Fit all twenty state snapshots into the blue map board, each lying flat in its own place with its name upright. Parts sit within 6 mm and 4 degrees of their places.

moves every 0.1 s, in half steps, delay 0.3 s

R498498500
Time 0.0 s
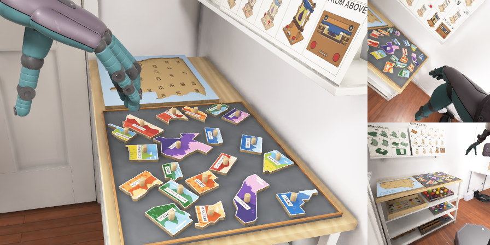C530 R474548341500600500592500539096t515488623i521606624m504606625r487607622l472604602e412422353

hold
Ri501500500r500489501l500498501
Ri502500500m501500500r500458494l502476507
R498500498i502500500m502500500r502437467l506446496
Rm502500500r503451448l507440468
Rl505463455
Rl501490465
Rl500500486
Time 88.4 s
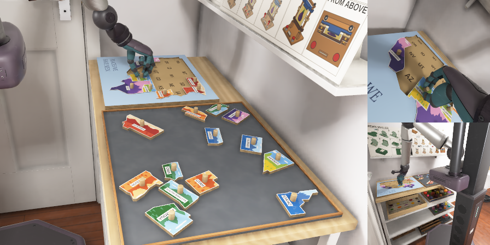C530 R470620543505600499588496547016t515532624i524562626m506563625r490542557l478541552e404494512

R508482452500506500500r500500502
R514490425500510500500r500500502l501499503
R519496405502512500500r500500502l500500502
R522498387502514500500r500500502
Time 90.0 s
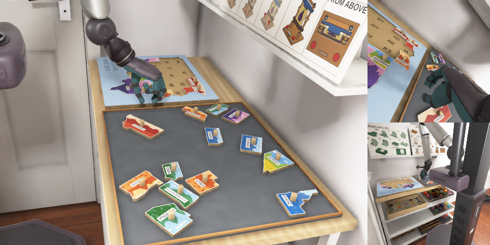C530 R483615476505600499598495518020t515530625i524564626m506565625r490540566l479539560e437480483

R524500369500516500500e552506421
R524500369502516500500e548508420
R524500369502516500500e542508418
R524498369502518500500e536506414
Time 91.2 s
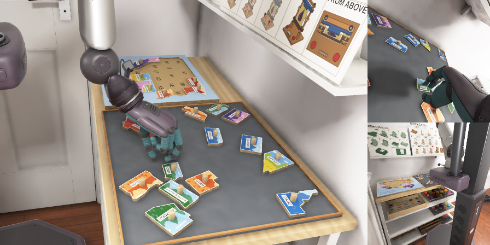C530 R497615407505600499599495486020t515530625i524564626m506565625r490540566l479539560e457483438

R515498407500512498500
R514498419500510498500
R513500429500510500500e502514462
R511502441500508500500
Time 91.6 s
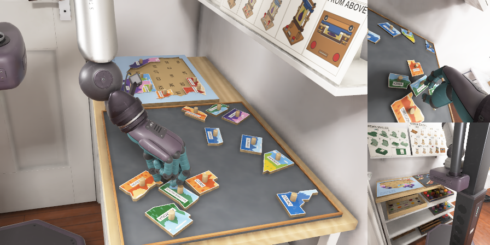C530 R500615388505600499597495478020t515530625i524564626m506565625r490540566l479539560e457485426

R508504454500506500500
R504508466500504500500
R501510476500504500500
hold
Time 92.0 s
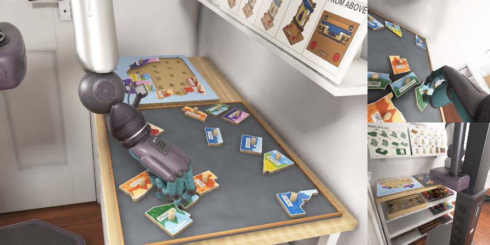C530 R503616377505600499596495473020t515530625i524564626m506565625r490540566l479539560e457488419

R500502494
hold
R498498500
hold
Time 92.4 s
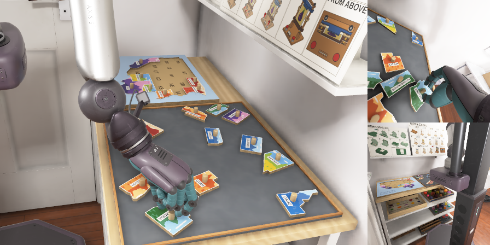C530 R503617374505600499596495471020t515530625i524564626m506565625r490540566l479539560e458489417

hold
hold
R498498502
R496498504
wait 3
R498508500t500505500i500494500m500495500
R498518500
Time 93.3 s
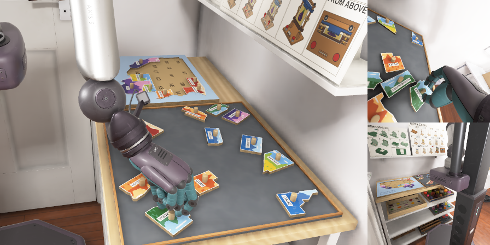C530 R503617374505600499596495471020t515530625i524564626m506565625r490540566l479539560e458489417

R496524500t500505500i500494500m500495500
R498520500t500505500i500494500m500495500
R498512500t500505500i500494500m500495500
Rt500503500i500493500m500495500
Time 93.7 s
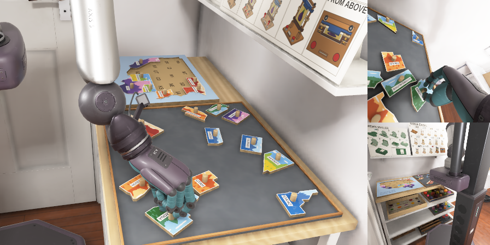C530 R503620374505600499596495471010t515534625i524559626m506560625r490540566l479539560e459491417

Rt500504498i499498499m500499499
Rt501509497i498497498m500497498r500500498l500500498
Rt501512496i498496497m499496497r500500497l501500497
Rt501510497i499499498m499497498
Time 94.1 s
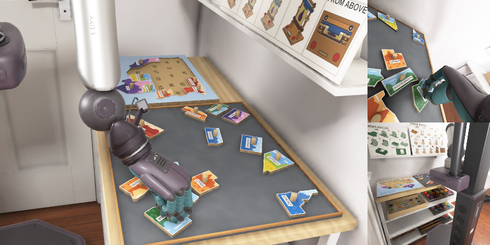C530 R503621374505600499596495471005t515536625i525554627m507557626r490540566l479539560e460493417

Rt501508498m500498499r500500497l501501497
R498492500t501506498i499497498m500497499r500500497
R498480500l500500498
R498468502t501506498r500500497l500500498
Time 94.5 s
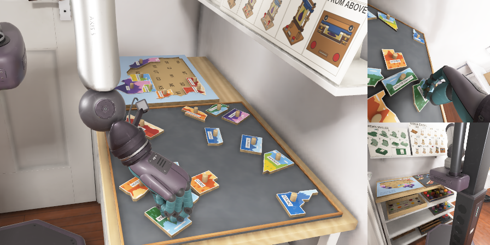C530 R503622374505600499596495471004t515538624i524555626m506557625r491540562l479539556e460493417

R496460508l500500498
R493462520500496500500t501507498r499501498l500501498
R490472537500494500500
R487482561498490500500l500501499
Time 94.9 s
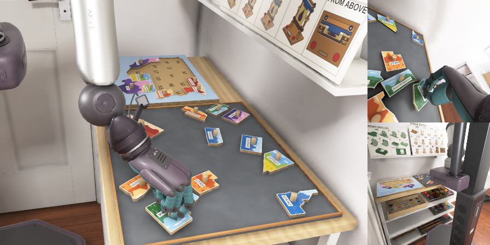C530 R503617374505600499596495471004t515537624i523555625m506557625r491540559l479540554e458489417

R482490585498486500500r500501499l500501499
R477496607498482500500
R474498621500480500500e500484576
R472500630500480500500t500507498m500496498r500502499
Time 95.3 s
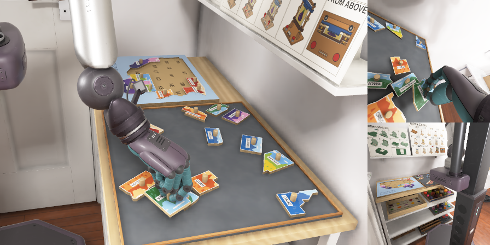C530 R501614384505600498597495476004t515537624i524555625m506557625r490541558l478541552e456485423

R470500632500480502500
R470500632498480502500
R470498632498478502500
R470498632498478500500
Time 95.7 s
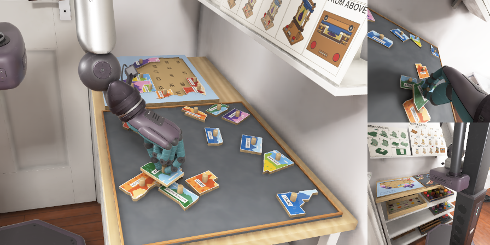C530 R497614406505600498599495488004t515537624i523555625m506557625r490543556l478542552e456482437

R472498632500478500500i499496499
R472500630500478500500l500500499
R472500632500478502500i499495498
R470500632498478502500t500508497
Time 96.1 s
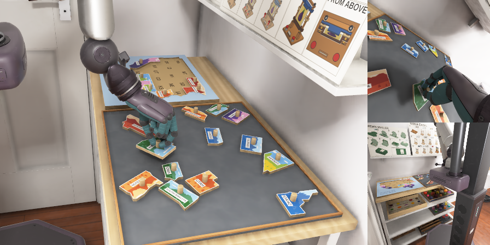C530 R492613429505600497600495501004t515537624i523555625m506557625r490543556l478542552e452480452

R472500632498480502500e456496590
R472500630500480500500m500496498
R472498632500480500500
R470498630500478500500t500509497
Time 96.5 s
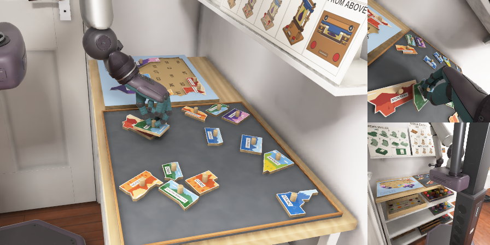C530 R487614452504600497599497514003t515537624i524555625m506557625r490543556l478542551e446478466

R472498632498478500500
R472500630498478500500
R472500632500480502500
R472500630500480502500
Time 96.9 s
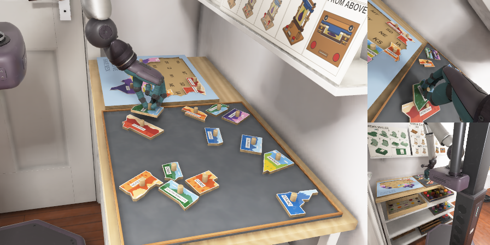C530 R483614472504600497597497525003t515538624i524555625m506557625r490543556l478542551e439478477

R472498630500480502500
R472498630498478500500
R472498630498478500500
R472498630500478500500
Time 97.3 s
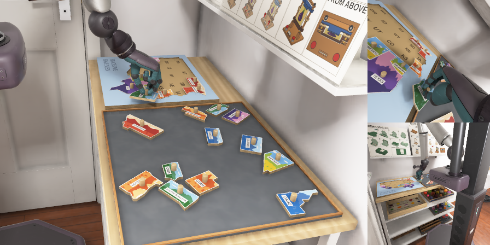C530 R479614496504600497593498537003t515538624i524555625m506557625r490543556l478542551e429478488

R472498630500480500500
R474498625500480500500
R474498617500480500500
R477498607500482500500
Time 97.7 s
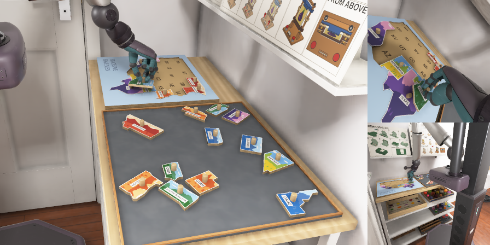C530 R474614522504600496586499551003t515538624i524555625m506557625r490543556l478542551e416481498

R479498597500484500500
R482498587500486500500
R484500575500488500500
R487502563500490500500
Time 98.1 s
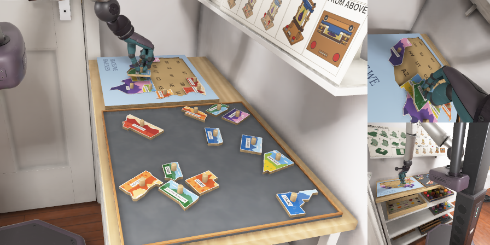C530 R469614542504600496580499560003t515538624i524555625m506557625r490543556l478542551e409485505

R489506553500492500500
R490510539500492500500
R493510528
R495510516
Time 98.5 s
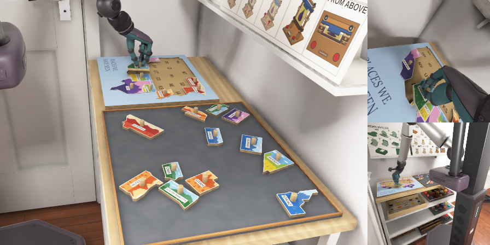C530 R467614553504600495576500565003t515538624i524555625m506557625r490543556l478542551e406488508

R498508508
hold
hold
hold
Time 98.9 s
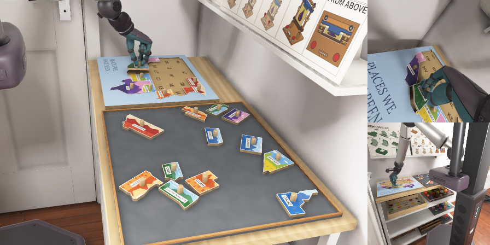C530 R466616559504600495574500567003t515538624i524555625m506557625r490543556l478542551e406491510

hold
hold
R500498496
R500498494
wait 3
